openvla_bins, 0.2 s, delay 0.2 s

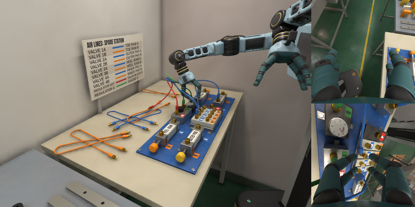R 204 -37 996, 44 89 12, 86 -37 -36, 26, tips 19 -22 131, 19 21 131, -19 21 131, -19 -21 131. L 392 -67 595, -22 95 -24, -94 -13 33, 112, tips 19 66 131, 19 -66 131, -19 -66 131, -19 66 131. Base. Camera 495, -2 -92 -40

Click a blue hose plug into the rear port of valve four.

128 128 128 128 128 128 59 128 128 128 128 128 128 128 128 128 128 128 128 128 128 128 128 128 128 255 128 128 128 128 128 128 128 128 128 128 128 128 128 128 128
